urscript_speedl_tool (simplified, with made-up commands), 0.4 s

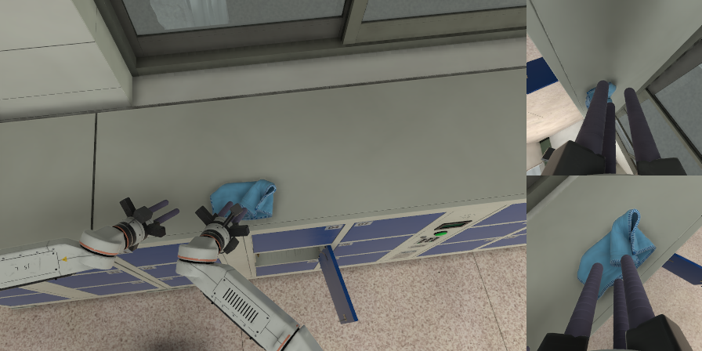R -81 1079 328, 30 68 68, 93 -37 -4, 34. L -264 1071 328, 46 67 58, -47 -37 80, 30. Camera 2153, 0 93 37, 100 0 0

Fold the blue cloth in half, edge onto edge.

right: speedl(in_tool([-0.001, 0.000, -0.001, -0.04, 0.01, 0.01]), a=5)
right: rq_move(181)
left: speedl(in_tool([-0.001, -0.001, 0.000, 0.00, 0.00, 0.00]), a=5)
left: rq_move(189)
